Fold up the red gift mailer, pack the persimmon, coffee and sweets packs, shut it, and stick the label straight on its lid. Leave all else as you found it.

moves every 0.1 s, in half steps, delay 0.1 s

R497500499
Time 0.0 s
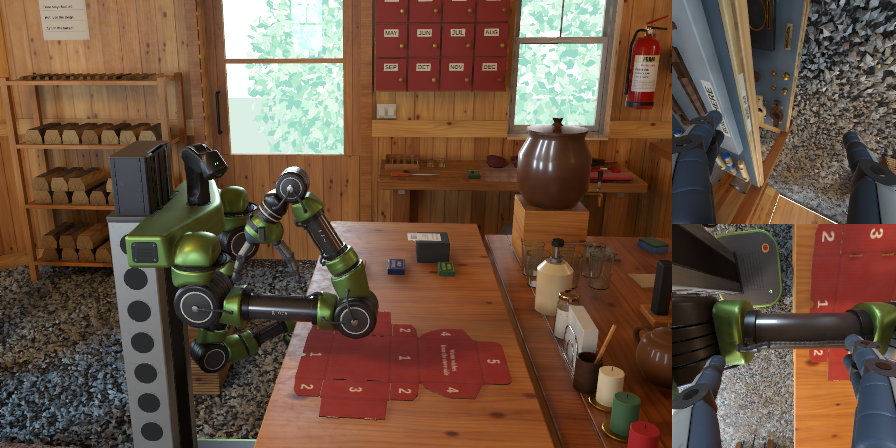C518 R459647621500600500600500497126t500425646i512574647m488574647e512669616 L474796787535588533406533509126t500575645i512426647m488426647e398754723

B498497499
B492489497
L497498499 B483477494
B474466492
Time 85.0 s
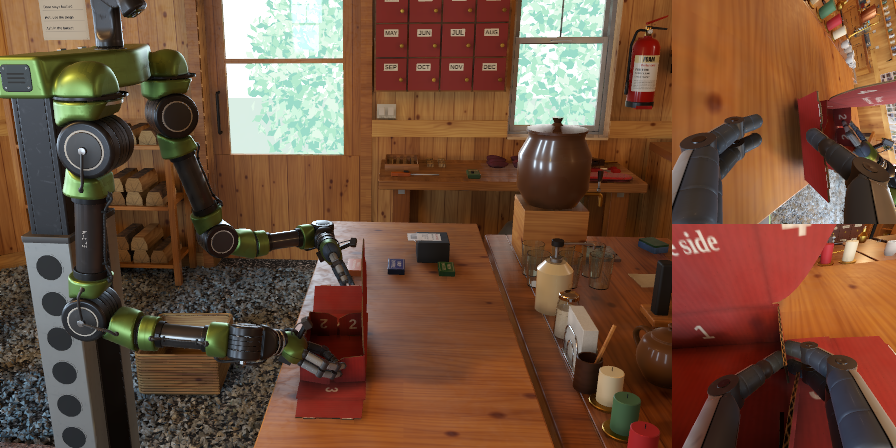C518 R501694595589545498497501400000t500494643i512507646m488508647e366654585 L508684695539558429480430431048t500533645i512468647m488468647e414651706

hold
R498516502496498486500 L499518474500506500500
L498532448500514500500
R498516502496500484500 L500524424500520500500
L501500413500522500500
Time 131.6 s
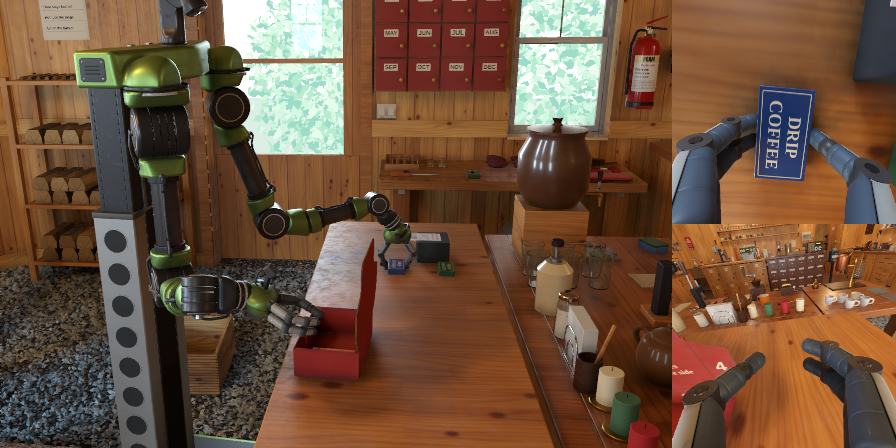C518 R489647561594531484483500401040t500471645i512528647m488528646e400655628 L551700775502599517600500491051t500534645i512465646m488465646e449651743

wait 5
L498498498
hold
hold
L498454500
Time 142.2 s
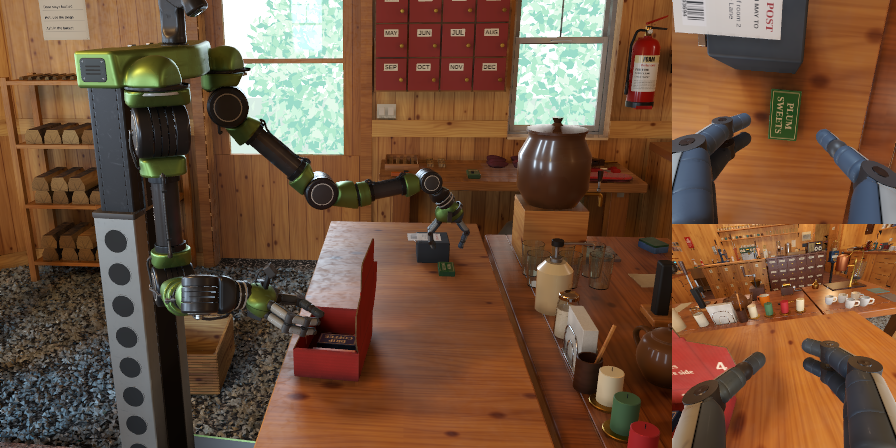C518 R489647561594531484483500401040t500471645i512528647m488528646e400655628 L591682768501598517600501491072t500545645i512456647m488456647e488627746

hold
hold
hold
hold
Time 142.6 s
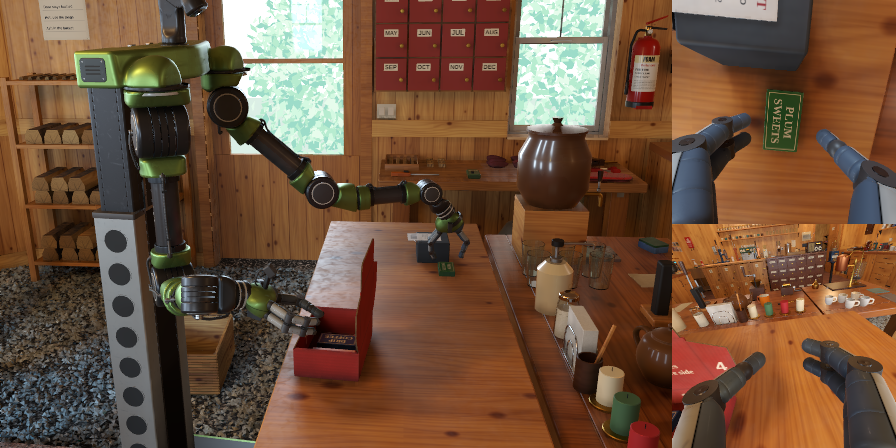C518 R489647561594531484483500402040t500471645i512528647m488528646e400655628 L592689768501598518600500491072t500545645i512456647m488456647e488627746

hold
hold
L496498499
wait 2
L498498498
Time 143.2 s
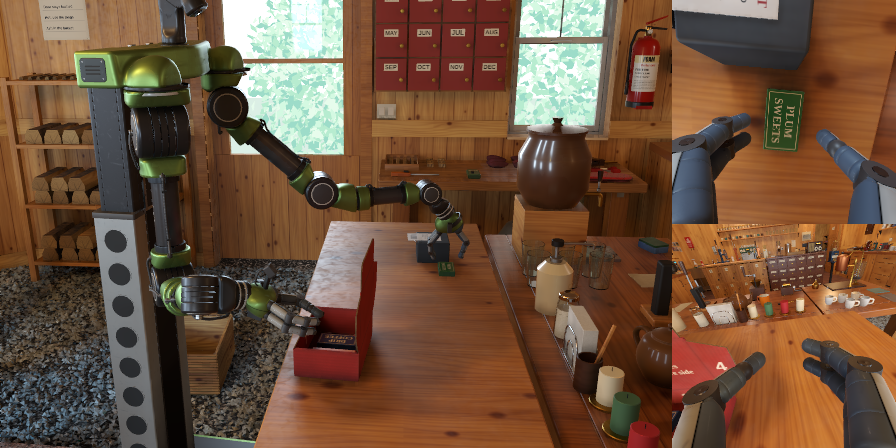C518 R489647561594531484483500401040t500471645i512528647m488528646e400655628 L591689768502598518600500491072t500545645i512456647m488456647e488627746

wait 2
L499526504
L499554506
L500566508
L499556504
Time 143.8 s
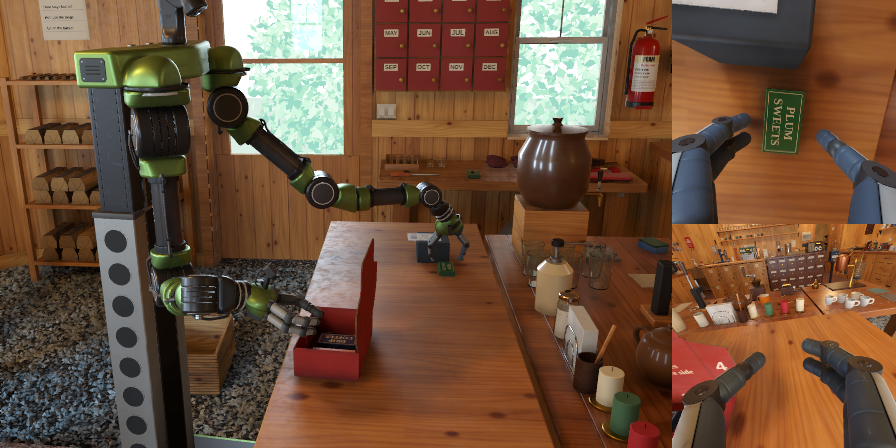C518 R489647561594531484483500402040t500471645i512528647m488528646e400655628 L592692768501598518600500491072t500545645i512456647m488456647e488627746

L498534502
hold
hold
Lt500496500i500504500m500504500
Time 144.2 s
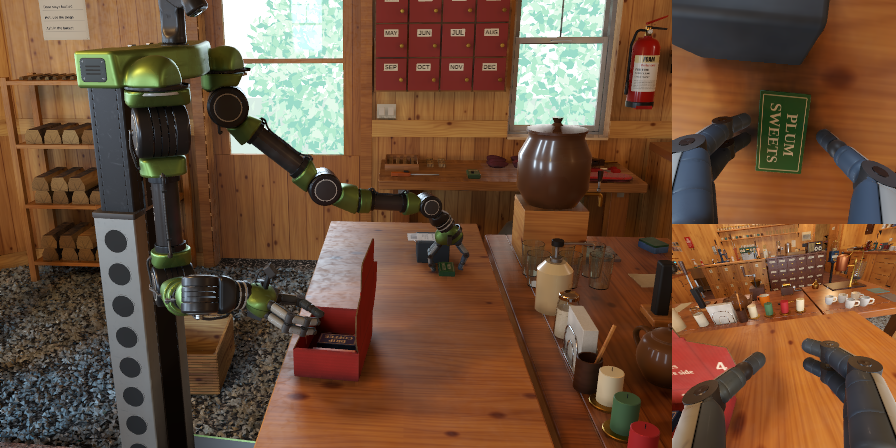C518 R489647561594531484483500401040t500471645i512528647m488528646e400655628 L592700769501598518600500491072t500545645i512456647m488456647e490625747

Lt500495500i500505500
Lt500495500i500505500m500505500
Lt500495500i500505500m500505500
Lt500495500i500505500m500505500
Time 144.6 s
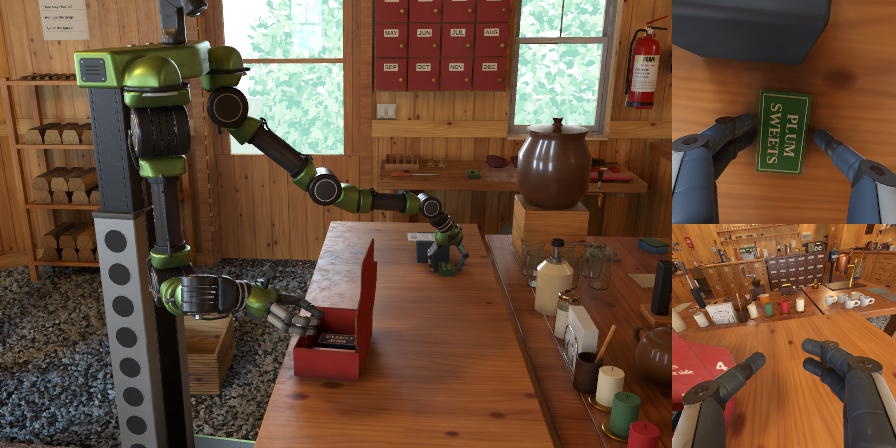C518 R489647561594531484483500402040t500471645i512528647m488528646e400655628 L592700769502598518600500491064t500541645i512460647m488459647e490625747

Lt500495500i500505500m500505500
Lt500495500i500505500m500505500
Lt500495500i500505500m500505500
Lt500495500i500505500m500505500
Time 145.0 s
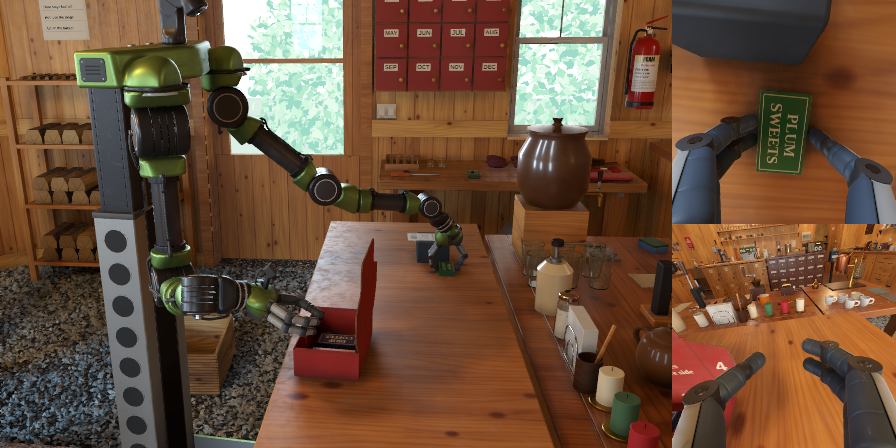C518 R489647561594531484483500402040t500471645i512528647m488528646e400655628 L592700769502598518600500491053t500535645i512465647m488465647e490625747

Lt500500501i500501500m500506500
Lt500498500i500502500m500502500
Lt500494499i500504499m500504499
Lt500490498i500506499m500505499
Lt500490498i500507499m500506499
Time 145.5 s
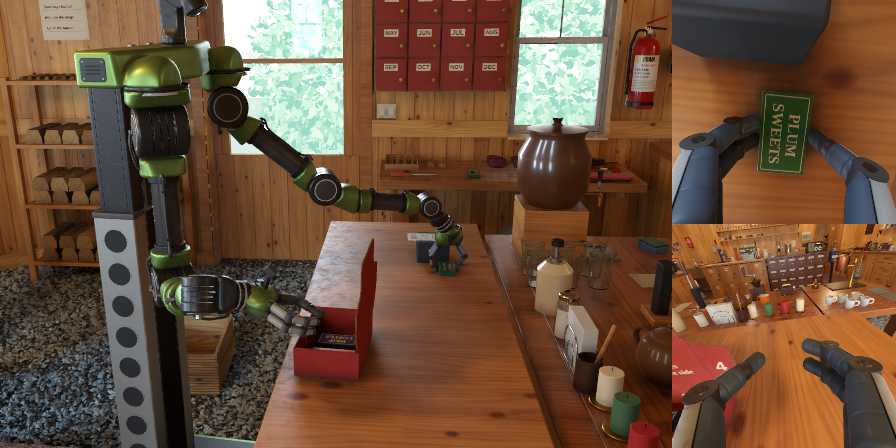C518 R489647561594531484483500402040t500471645i512528647m488528646e400655628 L592700769502598518600500491048t500533646i512468647m488467647e490625747

Lt500490498i500508499m500508499
Lm500508498
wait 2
L498452500
L496408499
L486372489
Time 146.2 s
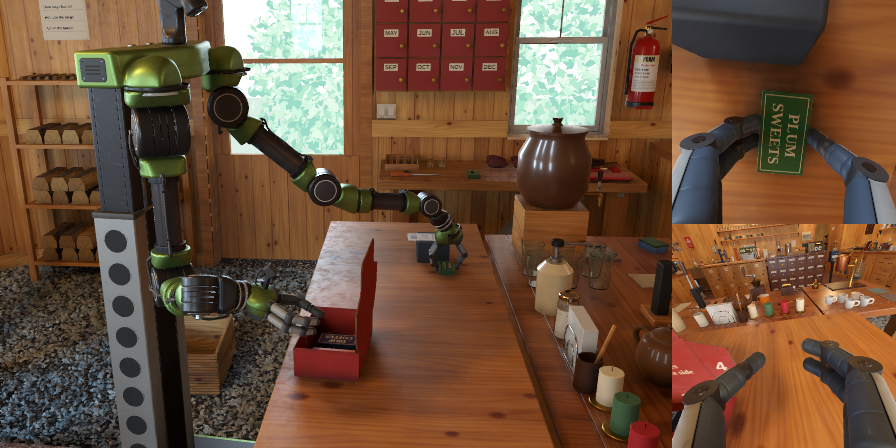C518 R489647561594531484483500402040t500471645i512528647m488528646e400655628 L592697769502598518600500491047t500532645i512468647m488468647e490625747

L469368476500504500500
L444394454500516500500
L424424435498530500500
L405456419498540502500
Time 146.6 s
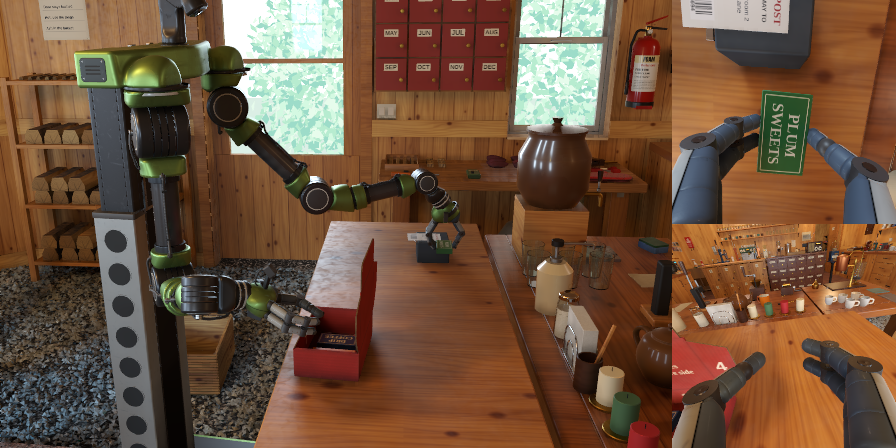C518 R489647561594531484483500402040t500471645i512528647m488528646e400655628 L587678765503598518599499487047t500532645i512468647m488468647e484631745

L395476411500544502500
L388488406500544502500
L385494404500544502500
L385494404498544502500
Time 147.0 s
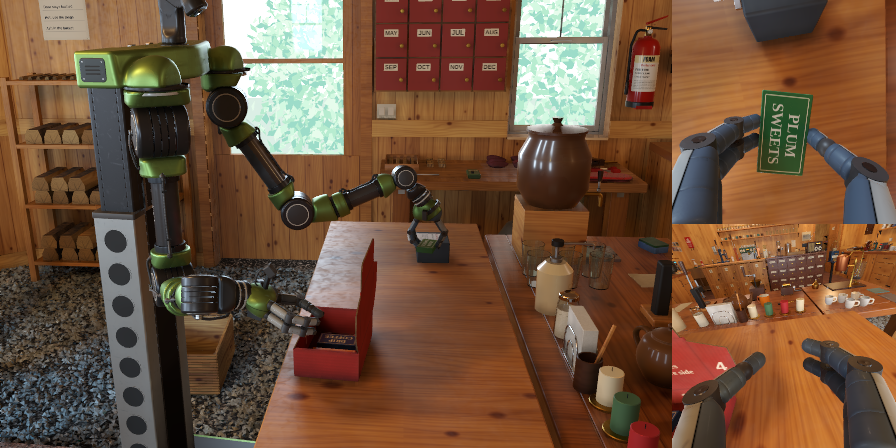C518 R489647561594531484483500402040t500471645i512528647m488528646e400655628 L571673751507598517593500464047t500532645i512468647m488468647e470642740

L387496402498544502500
L387496402498544500500
L387496402500542500500
L387496404500542500500
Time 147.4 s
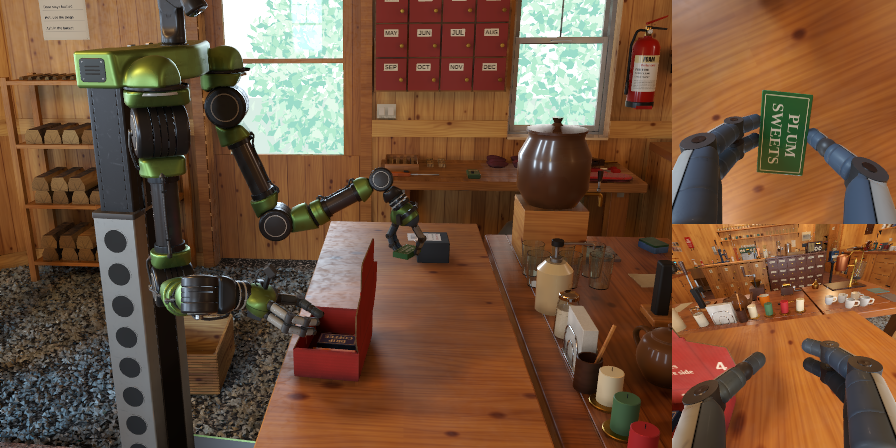C518 R489647561594531484483501402040t500471645i512528647m488528646e400655628 L553673735511598514582500443047t500532645i512468647m488468647e454649736

L387496404500542502500
L387496404498544502500
L387496404498544502500
L385496404498544502500
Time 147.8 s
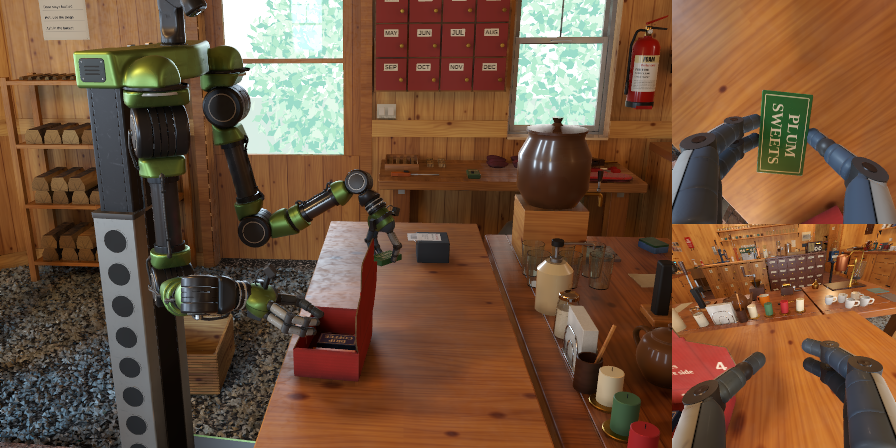C518 R489647561594531484483501402040t500471645i512528647m488528646e400655628 L535672719514598512566500425047t500532645i512468647m488468647e439653734

L387496404498544502500
L389496402498544500500
L394498399498544500500
L403498391498542500500
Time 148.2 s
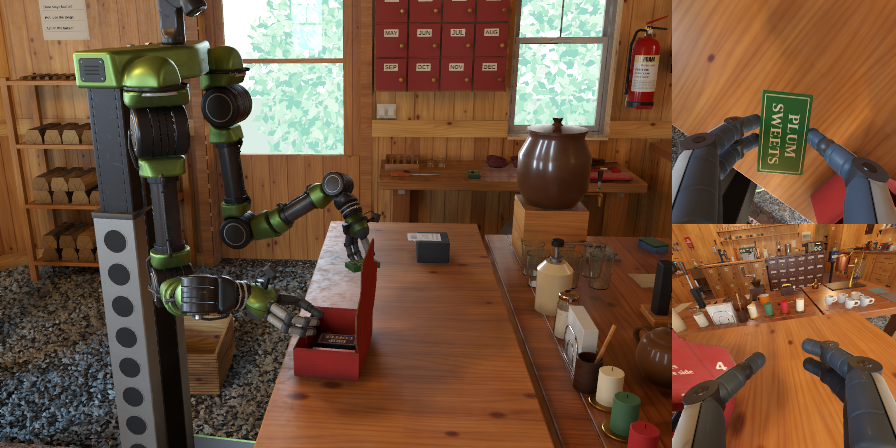C518 R489647561594531484483501402040t500471645i512528647m488528646e400655628 L517671704516598508546500411047t500532645i512468647m488468647e427655734

L418500382500542502500
L436500370500540502500
L454502362498540502500
L468504358498538502500
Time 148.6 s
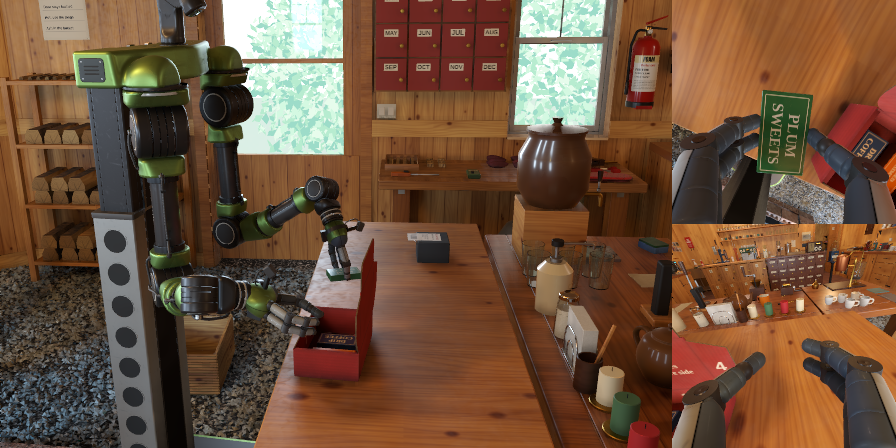C518 R489647561594531484483501402040t500471645i512528647m488528646e400655628 L504671684517598505525501403047t500532645i512468647m488468647e422655735

L476504356498538500500
L477504354498536500500
L479502353498536500500
L479502353498536500500
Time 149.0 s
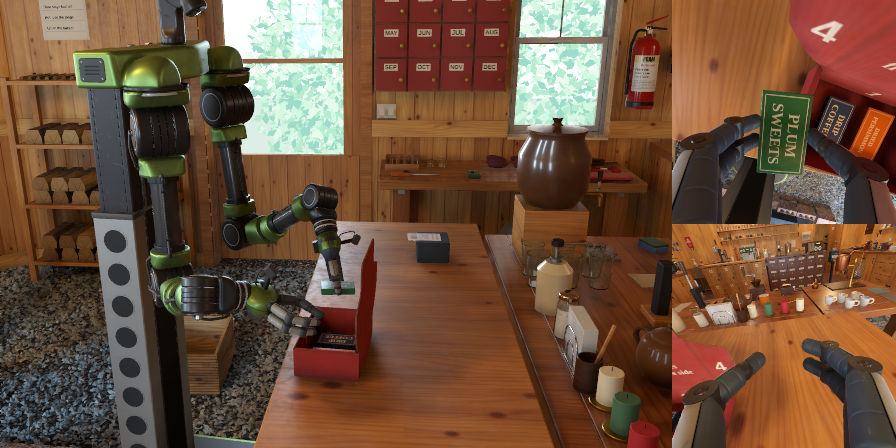C518 R489647560594531484483501402040t500471645i512528647m488528646e400655628 L501672661518598502504501400047t500532645i512468647m488468647e430654729

L482504355498536500500
L490514357498530500500
L500520367498522500500
L504518405
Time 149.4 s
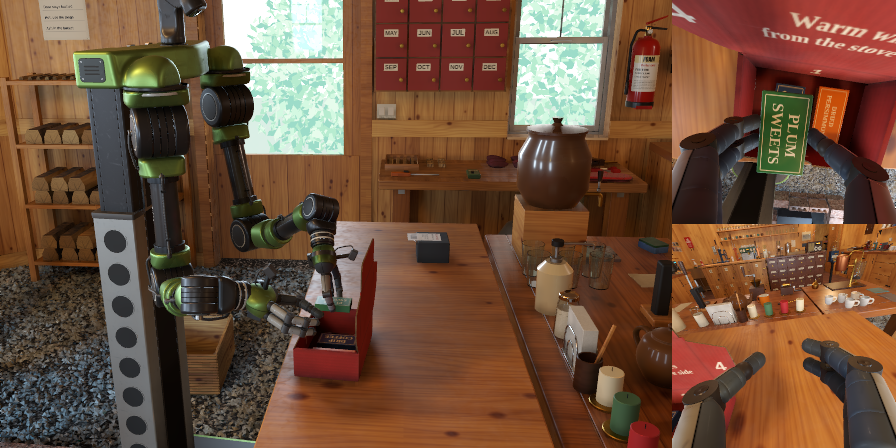C518 R489647560594531484483501402040t500471645i512528647m488528646e400655628 L498673638517598499486501401047t500532645i512468647m488468647e438652718

L502510449498506500500
hold
hold
hold
